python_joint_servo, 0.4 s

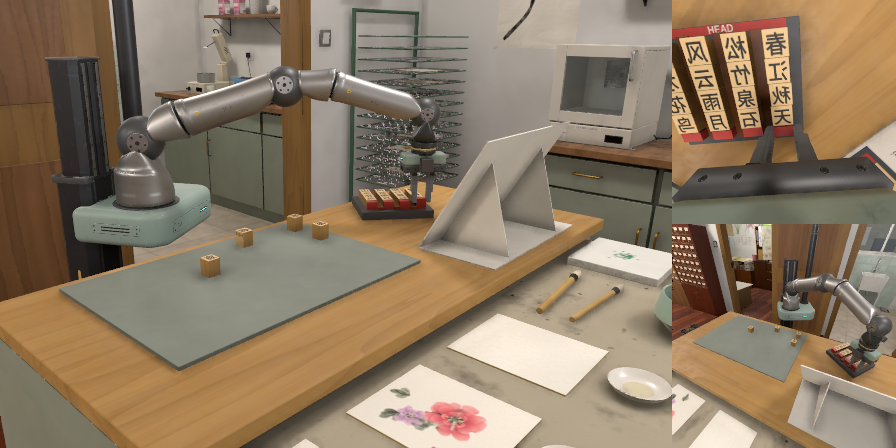R joints -21 65 -11 42 10 74 83, 725 209 54, 0 0 -100, 94 35 0, 27. Torso joints 511. Base. Camera 835 -1341 468, -21 93 -30, 98 22 1
arm.servo_j([-0.362, 1.128, -0.188, 0.732, 0.176, 1.289, 1.442])
arm.gripper.move(0.027)
torso.move(0.511)
base.move(0.000, 0.000, 0.000)

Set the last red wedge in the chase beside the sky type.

arm.servo_j([-0.361, 1.135, -0.187, 0.733, 0.177, 1.281, 1.442])
arm.gripper.move(0.000)
